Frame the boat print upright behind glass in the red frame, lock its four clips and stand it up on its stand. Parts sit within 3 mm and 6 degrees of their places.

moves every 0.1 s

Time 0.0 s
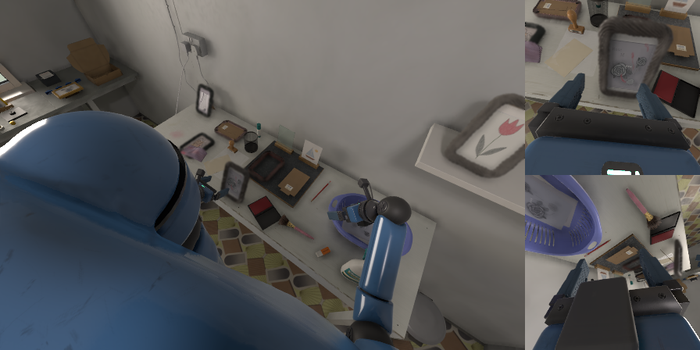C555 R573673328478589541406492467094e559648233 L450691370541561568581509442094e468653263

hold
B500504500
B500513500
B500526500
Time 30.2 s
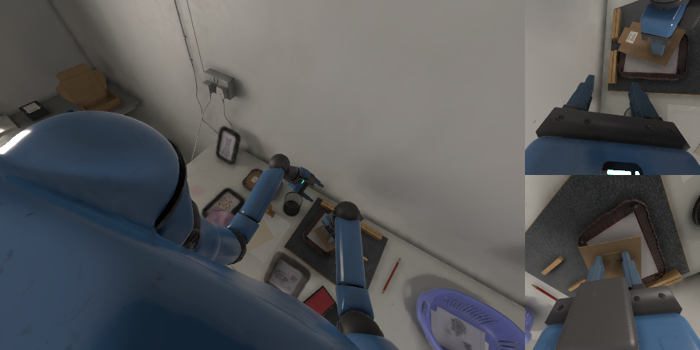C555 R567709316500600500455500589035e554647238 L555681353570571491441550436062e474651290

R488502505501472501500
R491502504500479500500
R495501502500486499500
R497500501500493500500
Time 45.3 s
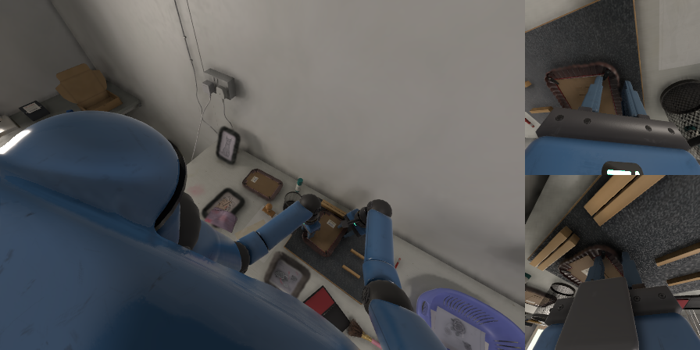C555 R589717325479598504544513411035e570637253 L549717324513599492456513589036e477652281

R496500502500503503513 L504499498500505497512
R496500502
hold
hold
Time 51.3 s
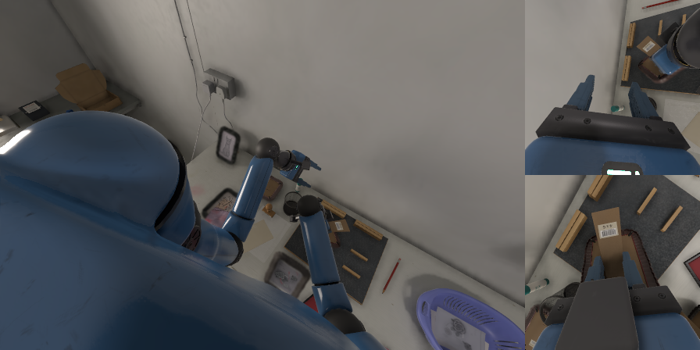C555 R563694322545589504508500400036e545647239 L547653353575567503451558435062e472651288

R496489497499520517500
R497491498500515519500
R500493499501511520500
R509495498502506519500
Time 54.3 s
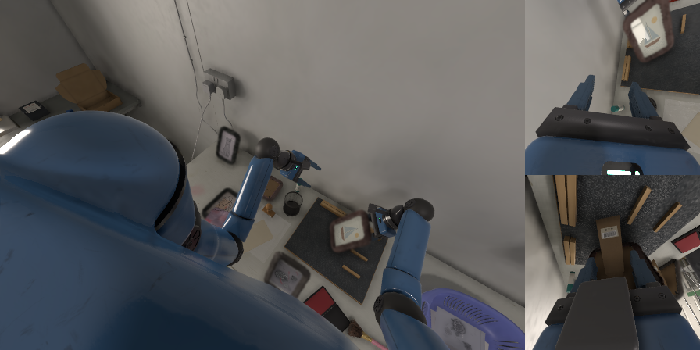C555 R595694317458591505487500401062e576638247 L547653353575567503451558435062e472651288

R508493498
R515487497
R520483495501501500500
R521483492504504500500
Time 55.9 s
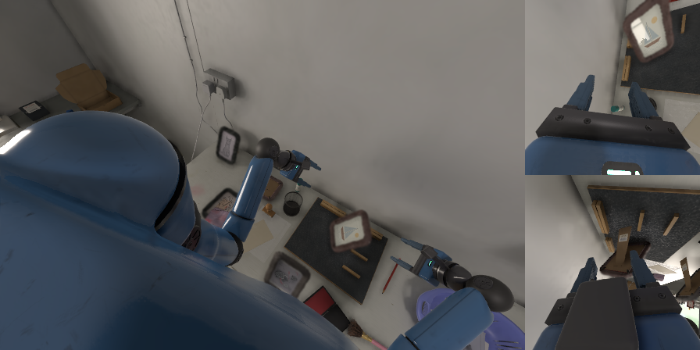C555 R616678295476574562445542428062e565651215 L547653353575567503451558435062e472651288

hold
hold
hold
hold
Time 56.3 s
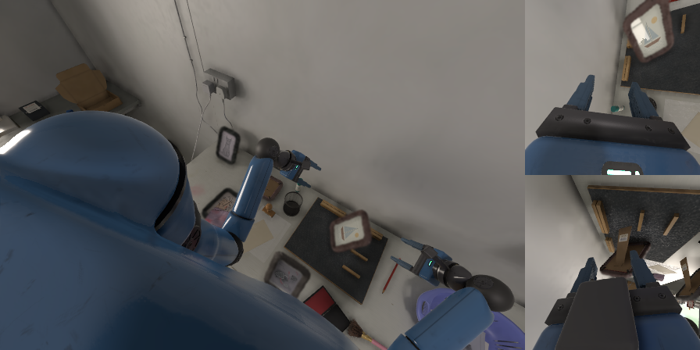C555 R617678295476574562445542428062e565651215 L547653353575567503451558435062e472651288

hold
hold
hold
hold
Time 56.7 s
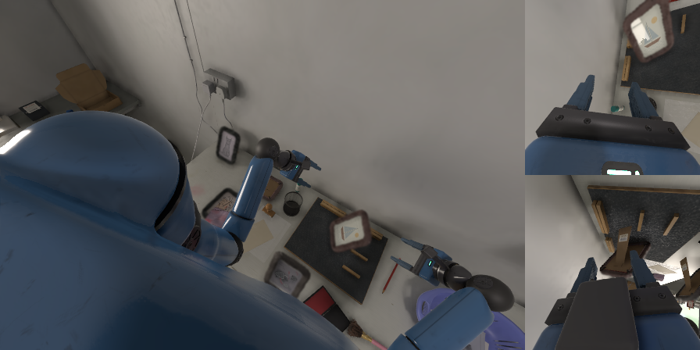C555 R616678295476574562445542428062e565651215 L547653353575567503451558435062e472651288

done
